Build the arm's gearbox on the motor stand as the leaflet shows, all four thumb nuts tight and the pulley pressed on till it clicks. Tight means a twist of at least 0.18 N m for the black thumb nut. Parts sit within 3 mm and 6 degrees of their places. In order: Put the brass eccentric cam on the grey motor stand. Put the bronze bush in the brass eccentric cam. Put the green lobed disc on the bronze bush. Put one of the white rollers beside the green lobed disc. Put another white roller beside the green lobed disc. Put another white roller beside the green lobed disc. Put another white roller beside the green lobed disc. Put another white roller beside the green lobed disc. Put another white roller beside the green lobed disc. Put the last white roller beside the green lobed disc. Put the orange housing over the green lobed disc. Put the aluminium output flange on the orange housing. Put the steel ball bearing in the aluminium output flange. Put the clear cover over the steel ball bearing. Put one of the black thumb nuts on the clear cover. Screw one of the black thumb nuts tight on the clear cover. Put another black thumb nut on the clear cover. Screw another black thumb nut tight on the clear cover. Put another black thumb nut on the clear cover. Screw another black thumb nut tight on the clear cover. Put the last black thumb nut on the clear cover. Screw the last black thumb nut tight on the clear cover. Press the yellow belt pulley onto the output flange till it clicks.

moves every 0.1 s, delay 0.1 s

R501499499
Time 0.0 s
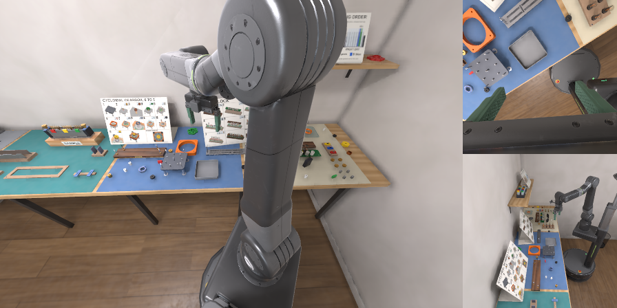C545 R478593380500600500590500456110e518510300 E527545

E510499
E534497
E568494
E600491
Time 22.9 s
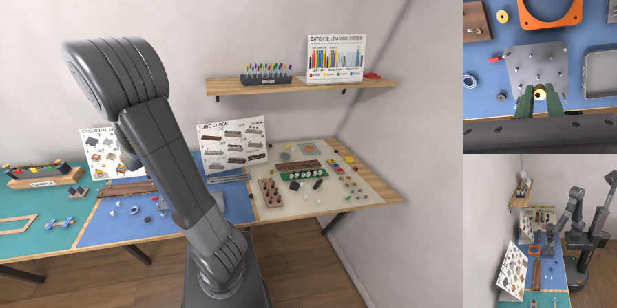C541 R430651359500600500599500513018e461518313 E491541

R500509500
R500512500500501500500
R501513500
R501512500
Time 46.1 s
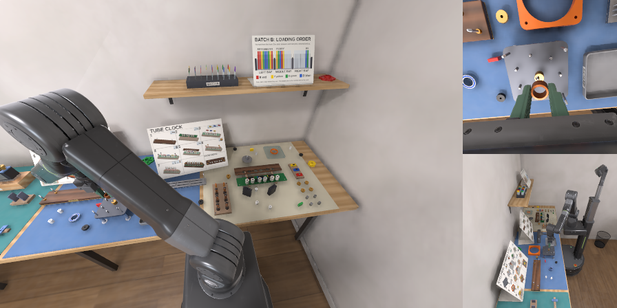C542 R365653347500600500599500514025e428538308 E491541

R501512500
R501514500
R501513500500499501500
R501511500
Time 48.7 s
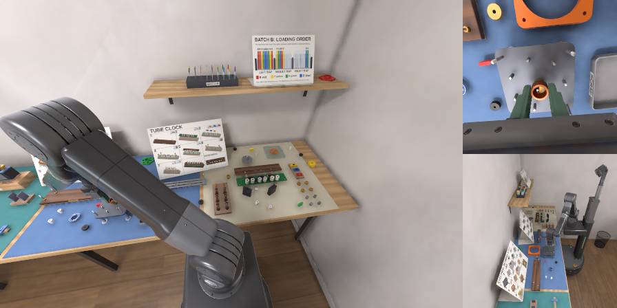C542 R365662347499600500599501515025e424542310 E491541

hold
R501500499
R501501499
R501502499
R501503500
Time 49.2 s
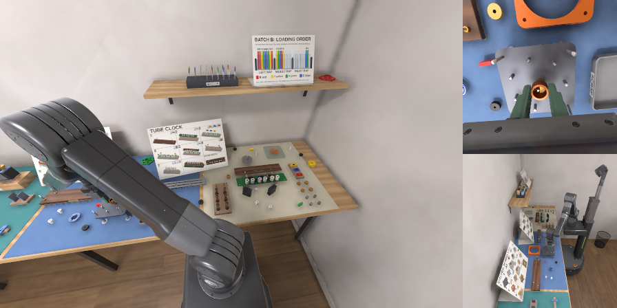C542 R365663347499600500599501515025e423542310 E491541

R501503500
R501502500
R501502499
R501502499
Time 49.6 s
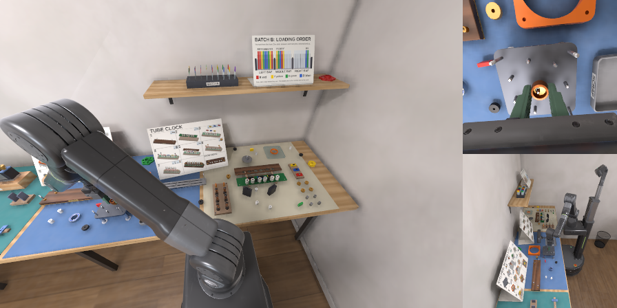C542 R365664347499600500599501515025e423543310 E491541

R501503499
R501503500
R501502500
R501502500
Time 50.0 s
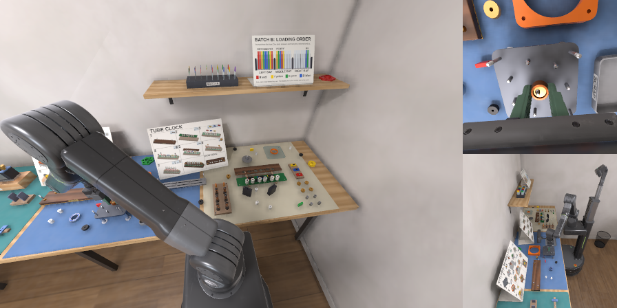C542 R365666347499600500599501515025e422543310 E491541

R501502499
R501503499
hold
hold
R501499500
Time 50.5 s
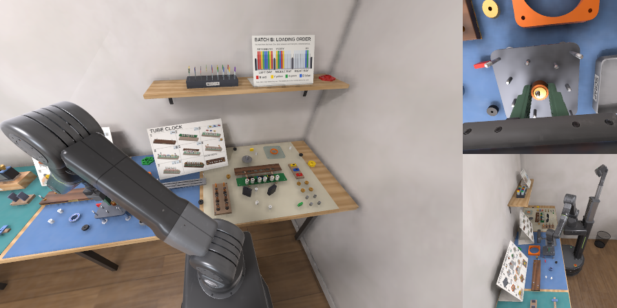C542 R365667347499600500599501515025e421544311 E491541

hold
hold
hold
R501499499500500500515
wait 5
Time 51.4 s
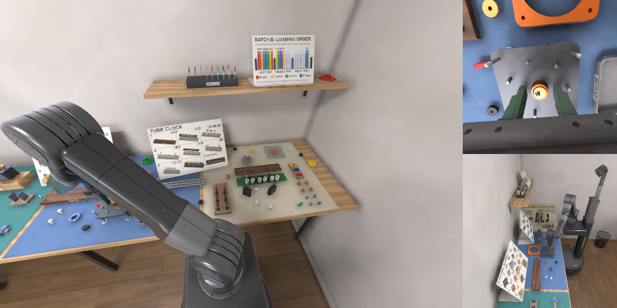C542 R365667347499600500599501515040e421544310 E491541

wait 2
R501495500500500500516
R501490500
R501484500
R500478499
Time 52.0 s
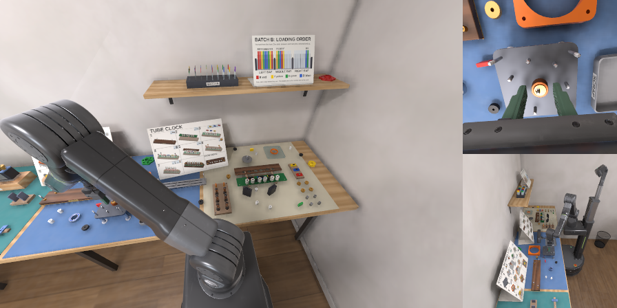C542 R365663347499600500599501515057e423542310 E491541

R500471499501501500500
R500466500
R500468500500500499500
R500474500
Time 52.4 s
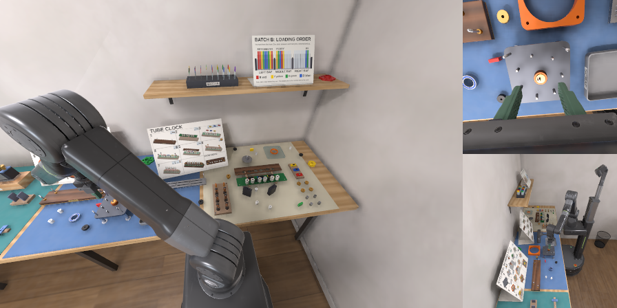C542 R364650347500600500599500514056e429537308 E491541

R501481500
R501486499
R501493499
hold
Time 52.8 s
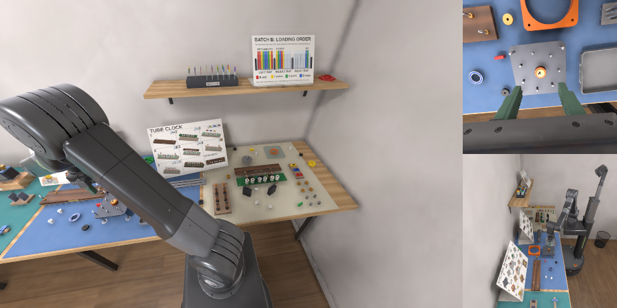C542 R364644347500600500599500514056e431535307 E491541

hold
B500504500
R501499500 B500515500
B500530500
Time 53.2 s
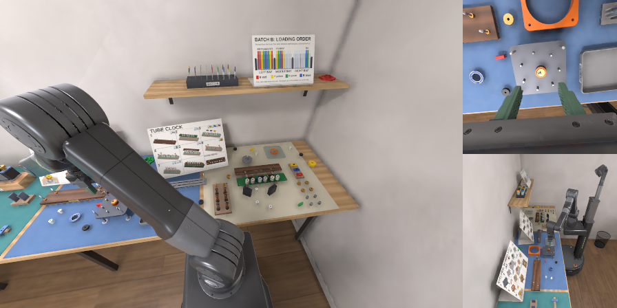C542 R362643347500600500599500514056e428535306 E491541

B500544500
B500552501
B501555501
B501552500
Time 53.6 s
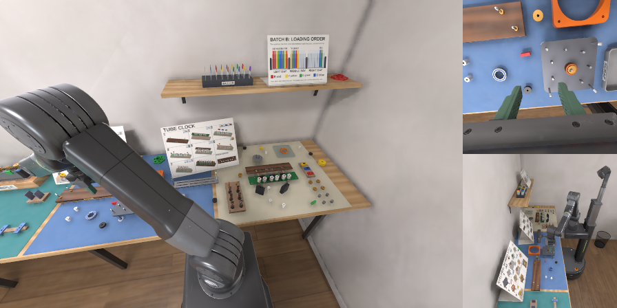C541 R356640351500600500599500513056e423531310 E491541

B500544500
B500532501
B500517501
hold
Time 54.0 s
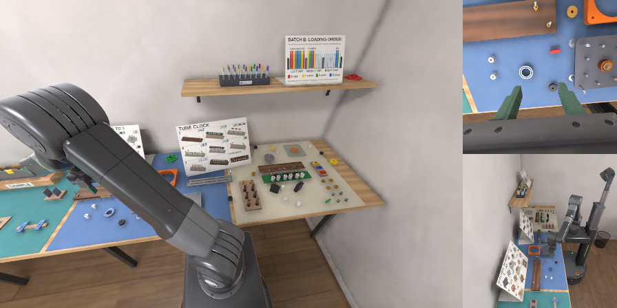C542 R365642348500600500599500514056e433532307 E491541

hold
hold
hold
hold
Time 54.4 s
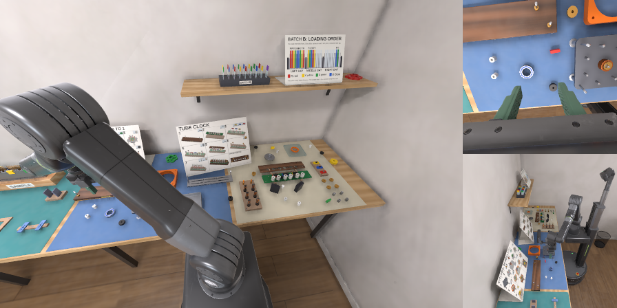C542 R366641348500600500599500514056e433532307 E491541

hold
hold
R506500505
R511500511500499500500
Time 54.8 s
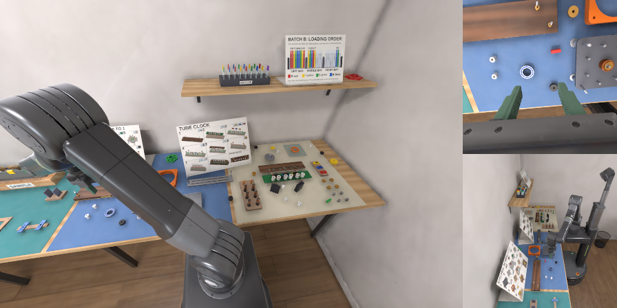C542 R367642349500600500599500514056e433532307 E491541

R516500517500498500500
R520500522500498500500
R525500529500497500500
R529501534500497500500
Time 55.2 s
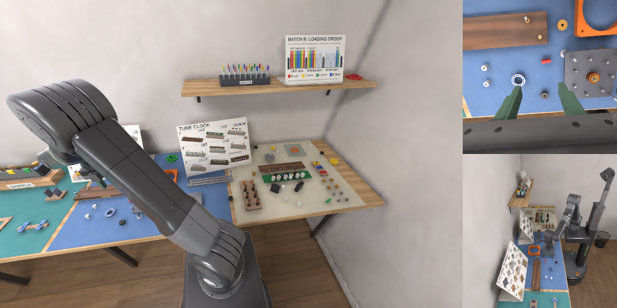C542 R375642359500600500598500517056e437531312 E491541

R531501536500497500500
R532501536500497500500
R532501535500496500500
R531501535501496500500
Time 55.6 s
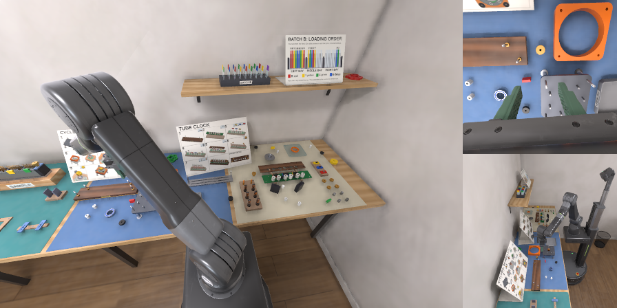C542 R382643378500600499597500523056e435531324 E491541

R528503537501497500500
R524506539500497500500
R519509541500496500500
R515511543500496500500
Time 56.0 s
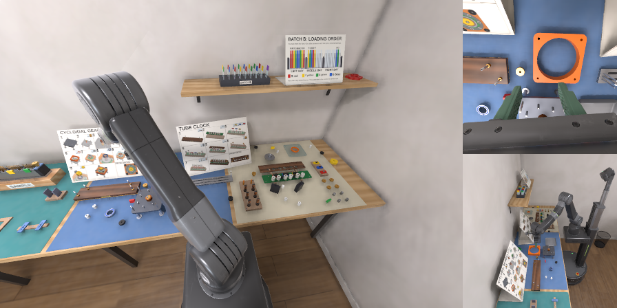C542 R392646396500600500596500528056e437534334 E491541

R509513543501496500500
R503515543501496500500
R501516543501496500500
R501516544500497500500
